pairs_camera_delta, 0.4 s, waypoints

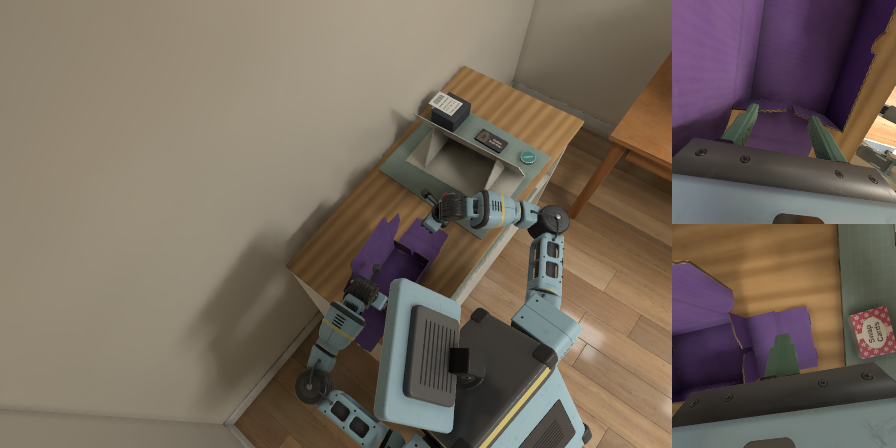R 314 -7 1566, -22 21 95, 58 -75 30, 0. L 131 256 1521, 23 29 93, 80 49 -35, 70. Base. Camera 1562, -16 -43 -89

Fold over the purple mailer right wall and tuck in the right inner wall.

R: position x=+28 y=-29 z=+27 rotation rx=-7.5 ry=-4.2 rz=+3.5 grip=+1 | L: position x=+0 y=+7 z=+14 rotation rx=-1.5 ry=+0.4 rz=-0.3 grip=+2 | base forward=+0 left=+0 turn_left=+0.0
